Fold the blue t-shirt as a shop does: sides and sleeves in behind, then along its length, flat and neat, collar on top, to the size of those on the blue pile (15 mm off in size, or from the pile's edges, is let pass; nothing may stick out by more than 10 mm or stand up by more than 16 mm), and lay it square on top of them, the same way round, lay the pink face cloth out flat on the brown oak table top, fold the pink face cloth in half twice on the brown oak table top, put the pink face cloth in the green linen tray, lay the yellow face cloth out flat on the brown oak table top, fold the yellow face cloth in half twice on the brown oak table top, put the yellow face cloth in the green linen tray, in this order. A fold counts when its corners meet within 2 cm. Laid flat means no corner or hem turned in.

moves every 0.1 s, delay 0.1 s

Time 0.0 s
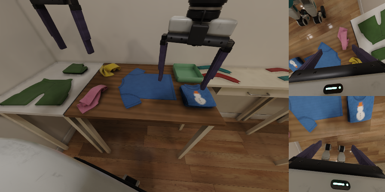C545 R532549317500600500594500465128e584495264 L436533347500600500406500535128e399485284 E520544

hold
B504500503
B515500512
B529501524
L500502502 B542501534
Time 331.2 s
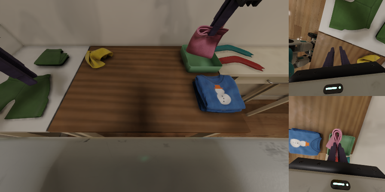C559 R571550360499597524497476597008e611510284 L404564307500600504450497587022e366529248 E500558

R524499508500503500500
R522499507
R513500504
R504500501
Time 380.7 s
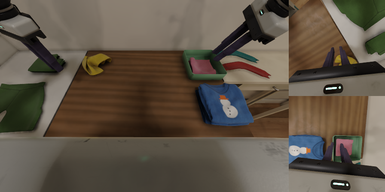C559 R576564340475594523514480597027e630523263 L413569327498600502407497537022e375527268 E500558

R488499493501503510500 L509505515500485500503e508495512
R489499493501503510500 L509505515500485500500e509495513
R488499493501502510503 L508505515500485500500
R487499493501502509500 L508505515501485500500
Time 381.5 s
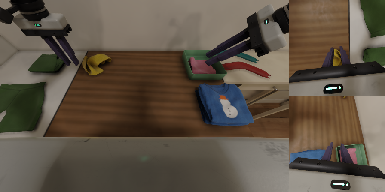C559 R565564334451582529529483594031e635527252 L422574341497600499401497489025e384526281 E500558

R485499493501502510500 L511506516501485500500
R486499494501502510500 L512506516500485500500
R485499494501503510503 L512507515500485500500
R485500494501503509500 L511507515500485500500
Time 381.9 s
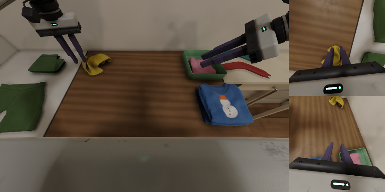C559 R559564332442574533534486593031e637529248 L426576347497600499405497469025e388526285 E500558

R484500493502502509500 L510507514500486500500
R485500494501502509500 L510508514501486500500
R485499494501503509500 L509508513501486500500
R484500494501503509500 L508508512500486500500
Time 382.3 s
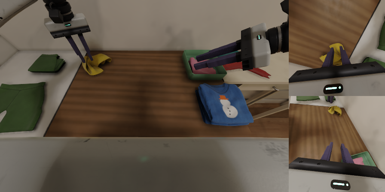C559 R551563329433564537540490591034e638530242 L431580354497600498416497446025e396528292 E500558

R484500495501502509500 L507508510500486500500e511499508
R485500496501502508500 L506509509500487500500
R485500495501502508503 L505509508501487500500
R484500495501502508500 L504510506501488500500
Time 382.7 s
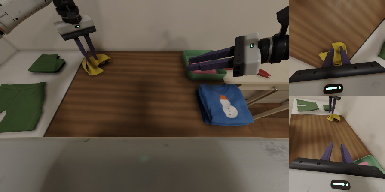C559 R545563327427556540544493589034e638531239 L433583358498600497427496432025e400528294 E500558

R485499496501503508500 L503510505500489500500
R486500496501502507500 L503511504500493500500
R486500496501502507500 L502512504
R486500496501502507500 L501513503
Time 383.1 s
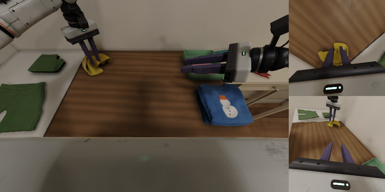C559 R538563325422545544548498587037e639532238 L435589360498600497437496423025e402530296 E500558

R487500497501502506500 L501512502
R493500498501501504500 L501507501
R498500499
L500500500
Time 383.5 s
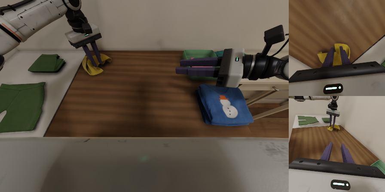C559 R534563324421540546550500587037e639532237 L435592361498600497436496423025e403532296 E500558

hold
L499501500
L499505500
L500510501
L500513501
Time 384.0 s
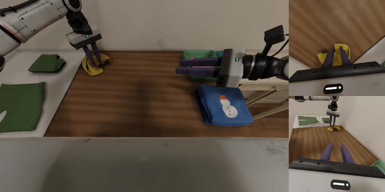C559 R534563324421540546550500587037e639532238 L435594361498600497436496423025e403533296 E500558

L500513500
L499512500
L499512500
L500512501
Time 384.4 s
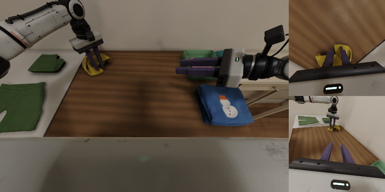C559 R534563324421540546550500587037e639532237 L435599361498600497436496423025e403535296 E500558

L500511501
L500507500
hold
L500500500
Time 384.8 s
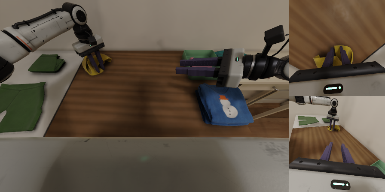C559 R534563324421540546550500587037e639532237 L435603361498600497436496423025e403537296 E500558

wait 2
L500501500
L500502500
L500502500
L500502500
L500502500
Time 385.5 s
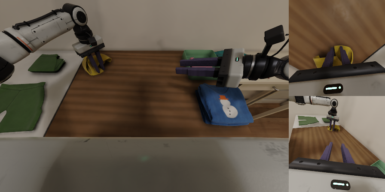C559 R534563324421540546550500587037e639532238 L435604361498600497436496423025e403538296 E500558

L500502500
L500503500
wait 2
L500503500500500500494
L499503499
L498503498500500500490
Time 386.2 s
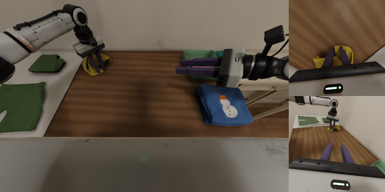C559 R534563324421540546550500587037e639532238 L435604361498600497437496423025e403538296 E500558

L498503498
L498503498500500500493
hold
L498504498500500500497
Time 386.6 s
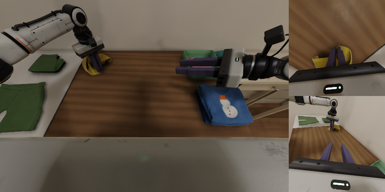C559 R534563324421540546550500587037e639532238 L434604360497600498437496423008e402538295 E500558

L498504497
L498504497
L498504497
L497504497
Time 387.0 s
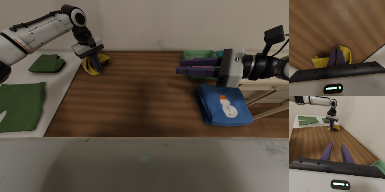C559 R534563324421540546550500587037e639532238 L434604360497600498437497423005e401538295 E500558

L498504497499500500490
hold
hold
hold
L499505498
hold
L499504498
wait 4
L499500499
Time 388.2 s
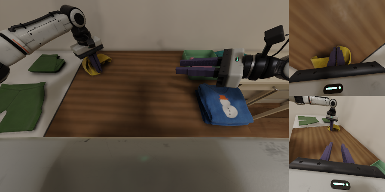C559 R534563324421540546550500587037e639532238 L433604359498600498437497423004e400538294 E500558

L499495499
L500491499
L500488499
L500488500
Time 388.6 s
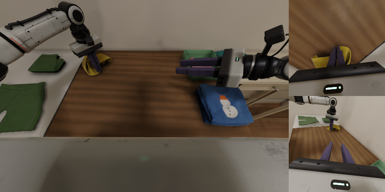C559 R534563324421540546550500587037e639532237 L433601359498600497437496423004e400537294 E500558

L500489500
L500494500
L500498500
hold
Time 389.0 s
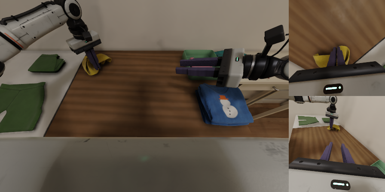C559 R534563324421540546550500587037e639532237 L433598359498600497437496423004e400536294 E500558

hold
hold
L500494501500504501500
L500487501500508503500
L500484501501510504500
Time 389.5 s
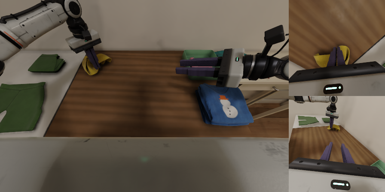C559 R534563324421540546550500587037e639532237 L433596359496600498433496425004e400535294 E500558

L500485500501510504500
L500484500500511504500
L500483501500511505500
L500482501500511505500
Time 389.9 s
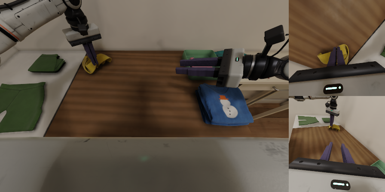C559 R534563324421540546550500587037e639532238 L433589359490599500423492437004e402531295 E500558

L500482500500512504500
L500481500501512504500
L499481500501512505500
L500481500500512505500
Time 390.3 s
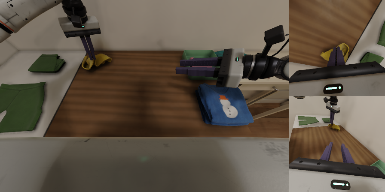C559 R534563324421540546550500587037e639532238 L433580359483599503414487451003e403527296 E500558

L500480501500513505500e503486500
L500480500501513505500e501485499
L500480500501513505500e501483498
L500480500500514506500e501481496
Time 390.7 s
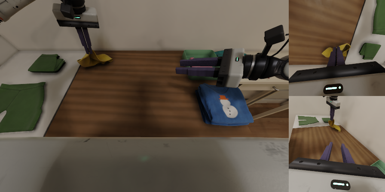C559 R534563324421540546550500587037e639532238 L433571359477597508407480469003e404522296 E500558

L501479500500514505500e501484497
L501479499501513505500e500483496
L501479498501513506500e500481495
L503478498501514506500e501482495
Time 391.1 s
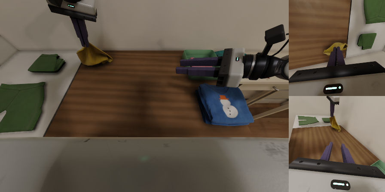C559 R534563324421540546550500587037e639532238 L433562359471595515405472489003e404514294 E500558

L505478497500515505500e501482494
L505478496500515505500e501481493
L505477496501514506500e501482493
L506478496501514506500e501482493
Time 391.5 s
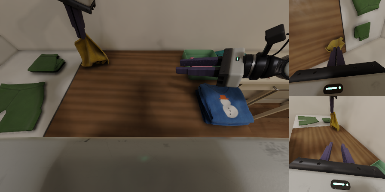C559 R534563324421540546550500587037e639532237 L435552358467592523407464510003e404505292 E500558

L507478495500514505500e501481492
L508478495500514505500e501484492
L509479495501515506500e501488493
L508480494501514506500e500489493
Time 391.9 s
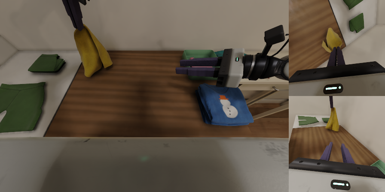C559 R534563324421540546550500587037e639532237 L439541355465588533416455531003e405496287 E500558

L508480494501514505500e500486491
L509480494500514505500e501483489
L509481494500514506500e501486491
L509481495501514506500e499490492
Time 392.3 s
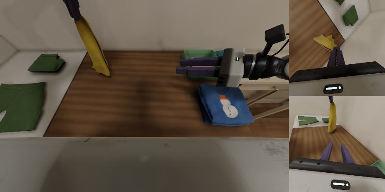C559 R534563324421540546550500587037e639532238 L442533353466585540427449546003e405491284 E500558

L509482495501514505500
L509483494501514505500
L510484494501514505500
L510485494500513505500
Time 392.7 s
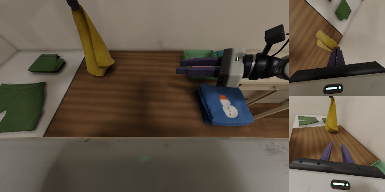C559 R534563324420540546550500587037e639532238 L446525351469582548443443559003e405488281 E500558

L511485493500513505500
L512485493501513505500
L512485493501513505500
L512486493501513505500
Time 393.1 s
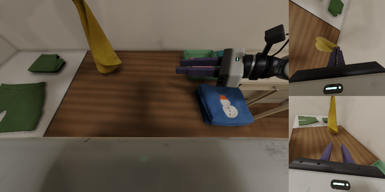C559 R534563324421540546550500587037e639532238 L452518347473579556463438569003e404485279 E500558

L513487493500512505500
L513488493500512505500
L513489493501512504500
L513489493501511504500e501493494
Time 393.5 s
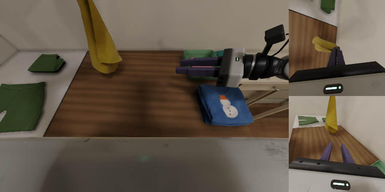C559 R534563324421540546550500587037e639532237 L457513344478577560479436574003e405483278 E500558

L512489493500511504500
L513490493500511504500
L513491494501510504500
L512491494501510504500
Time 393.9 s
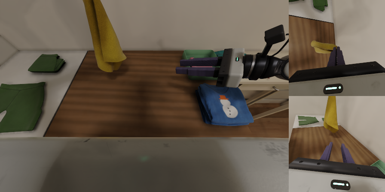C559 R534563324421540546550500587037e639532237 L463508341484575564495434575003e406481276 E500558

L511492494501509504500
L507495496500505502500
hold
hold
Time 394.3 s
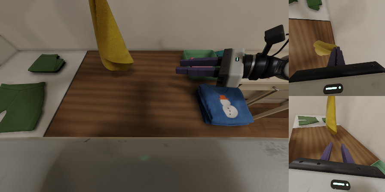C559 R534563324421540546550500587037e639532238 L467506339487574566506434575003e407480275 E500558

hold
hold
hold
hold
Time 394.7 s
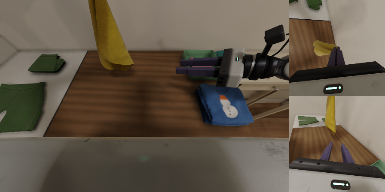C559 R534563324421540546550500587037e639532237 L467506339487574566505434575003e407480275 E500558

hold
hold
hold
hold
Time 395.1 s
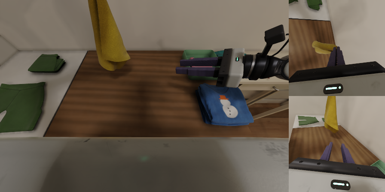C559 R534563324421540546550500587037e639532237 L467506339487574566505434575003e407480275 E500558

hold
hold
hold
hold
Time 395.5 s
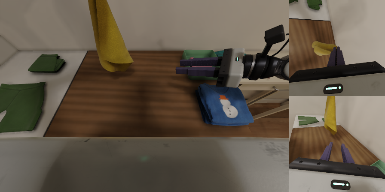C559 R534563324421540546550500587037e639532237 L467506339487574566505434575003e407480275 E500558

hold
hold
hold
hold
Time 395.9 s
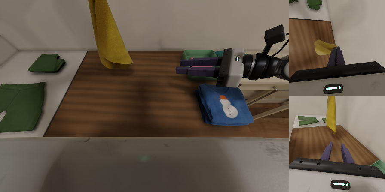C559 R534563324421540546550500587037e639532237 L467506339487574566505434575003e407480275 E500558

hold
hold
hold
hold
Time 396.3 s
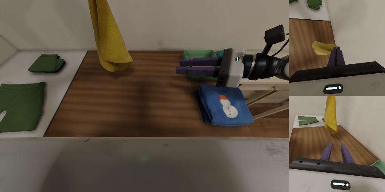C559 R534563324421540546550500587037e639532237 L467506339487574566505434575003e407480275 E500558

hold
hold
hold
hold
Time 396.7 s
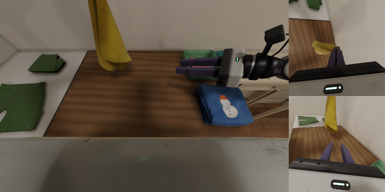C559 R534563324421540546550500587037e639532237 L467506339487574566505434575003e407480275 E500558

hold
hold
hold
hold
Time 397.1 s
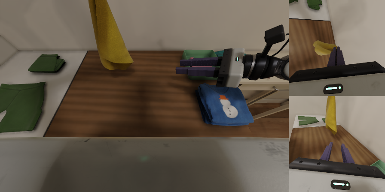C559 R534563324421540546550500587037e639532237 L467506339487574566505434575003e407480275 E500558

hold
hold
hold
hold
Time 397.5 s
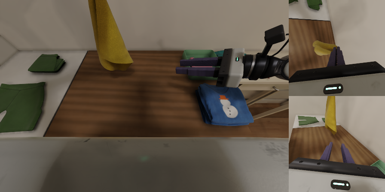C559 R534563324421540546550500587037e639532237 L467506339487574566505434575003e407480275 E500558

hold
hold
hold
hold
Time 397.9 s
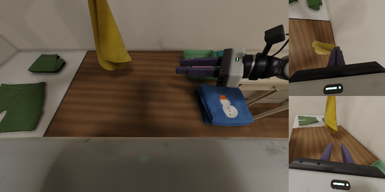C559 R534563324421540546550500587037e639532237 L467506339487574566505434575003e407480275 E500558

hold
hold
hold
hold
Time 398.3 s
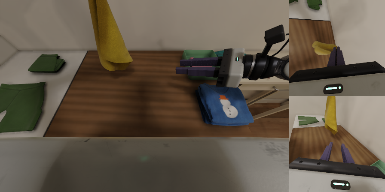C559 R534563324421540546550500587037e639532237 L467506339487574566505434575003e407480275 E500558

hold
hold
hold
hold
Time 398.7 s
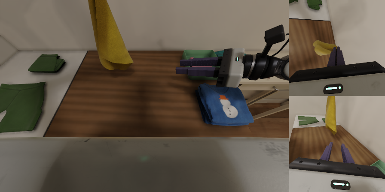C559 R534563324421540546550500587037e639532237 L467506339487574566505434575003e407480275 E500558

hold
hold
hold
hold
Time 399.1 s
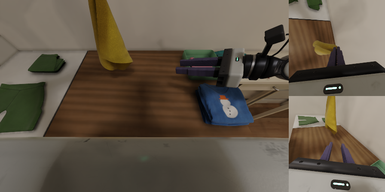C559 R534563324421540546550500587037e639532237 L467506339487574566505434575003e407480275 E500558

hold
hold
hold
hold
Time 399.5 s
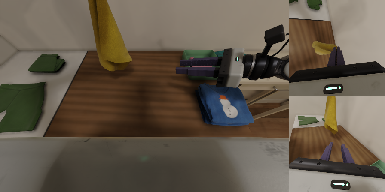C559 R534563324421540546550500587037e639532237 L467506339487574566505434575003e407480275 E500558

hold
hold
hold
hold
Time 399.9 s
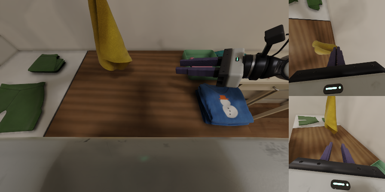C559 R534563324421540546550500587037e639532237 L467506339487574566505434575003e407480275 E500558

hold
hold
hold
hold
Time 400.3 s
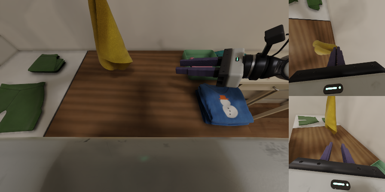C559 R534563324421540546550500587037e639532237 L467506339487574566505434575003e407480275 E500558

hold
hold
hold
hold
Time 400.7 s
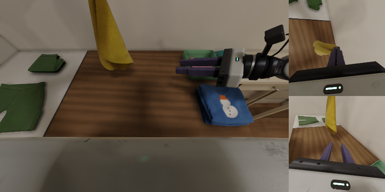C559 R534563324421540546550500587037e639532237 L467506339487574566505434575003e407480275 E500558

L500500500500501500500
L500500500500504500500
L500500499500507500500
L501500499500509500500
